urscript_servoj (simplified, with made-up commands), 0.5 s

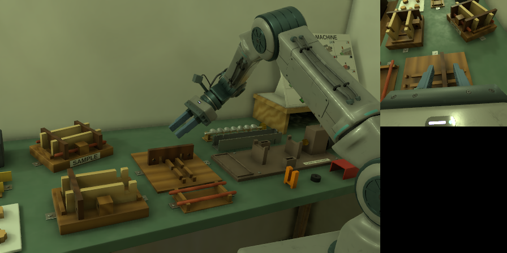R joints -14 54 -21 78 -108 -78 -131, 664 185 971, -6 78 -62, 100 9 1, 42. Torso joints 556. Base. Camera -288 500 1377, 87 -33 -36, -32 -94 8
servoj([-0.2412, 0.9504, -0.3739, 1.3542, -1.8917, -1.3696, -2.2824])
rq_move(158)
set_torso([0.556])
set_base([0.000, 0.000, 0.0000])

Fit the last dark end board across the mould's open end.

servoj([-0.2411, 0.9913, -0.3883, 1.3214, -1.8763, -1.3944, -2.3107])
set_torso([0.555])
